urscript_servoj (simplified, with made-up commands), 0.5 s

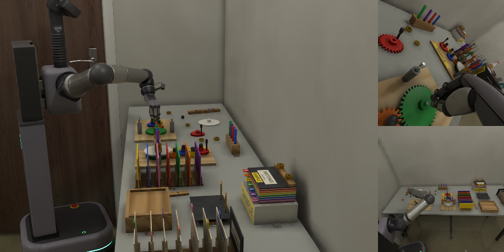R joints 150 65 29 122 80 103 -47, 397 -333 75, 0 0 -100, -1 -100 0, 0, tips 13 35 104, 21 41 105, 5 41 105, -8 35 51. Torso joints 600. Base. Camera -186 -2178 655, 36 88 -30, 93 -38 -1
servoj([2.6176, 1.1418, 0.5130, 2.1349, 1.3903, 1.7893, -0.8160])
rq_move(255)
set_thumb([0.013, 0.035, 0.104])
set_index([0.021, 0.041, 0.105])
set_middle([0.005, 0.041, 0.105])
set_ring([-0.008, 0.035, 0.051])
set_torso([0.600])
set_base([0.000, 0.000, 0.0000])

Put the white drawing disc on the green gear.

servoj([2.5673, 0.9837, 0.6121, 1.9562, 1.4791, 1.7352, -0.9600])
rq_move(158)
set_thumb([0.013, 0.017, 0.105])
set_index([0.021, 0.061, 0.106])
set_middle([0.005, 0.062, 0.106])
set_ring([-0.008, 0.034, 0.055])
